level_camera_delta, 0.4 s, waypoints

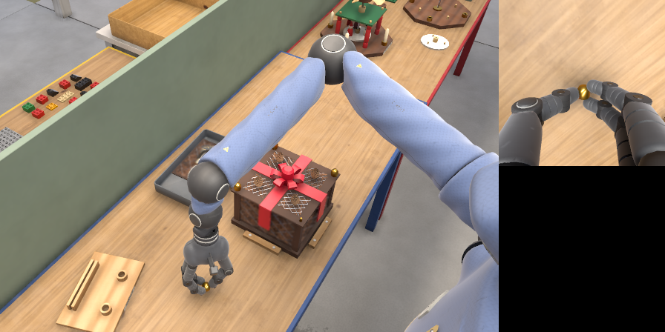R -86 1122 657, -2 99 -11, -97 -5 -24, 8, tips 0 -15 175, 15 17 177, -15 13 176. Base. Camera 1161, 2 72 70, 100 -2 0

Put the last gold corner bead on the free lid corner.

R503496495477481498492t500505498i500493498m500499500 B500500500
